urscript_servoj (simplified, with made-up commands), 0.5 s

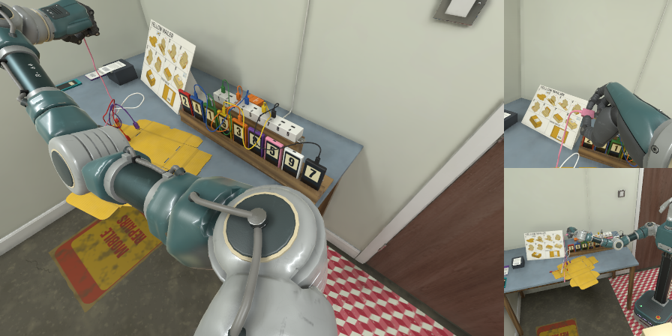R joints 75 20 25 44 -84 -73 83, 616 -670 1212, 20 -67 -72, -48 -71 52, 4, tips 17 33 107, 19 59 109, 6 45 63, -10 43 56, -22 42 51. Torso joints 722. Base. Head -80 49. Camera 69 -82 1441, 11 -65 -76, -98 -18 0
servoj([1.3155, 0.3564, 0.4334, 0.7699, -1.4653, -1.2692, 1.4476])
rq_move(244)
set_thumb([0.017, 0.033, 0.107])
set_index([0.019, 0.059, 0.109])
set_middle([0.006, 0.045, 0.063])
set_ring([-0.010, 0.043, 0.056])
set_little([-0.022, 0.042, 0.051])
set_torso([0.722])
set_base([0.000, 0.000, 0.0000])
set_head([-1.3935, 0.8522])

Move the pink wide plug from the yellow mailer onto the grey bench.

servoj([1.3215, 0.3454, 0.4640, 0.7695, -1.4971, -1.2551, 1.4474])
rq_move(255)
set_thumb([0.019, 0.052, 0.095])
set_index([0.022, 0.039, 0.095])
set_ring([-0.010, 0.043, 0.055])
set_torso([0.740])
set_base([0.000, 0.000, -0.0001])
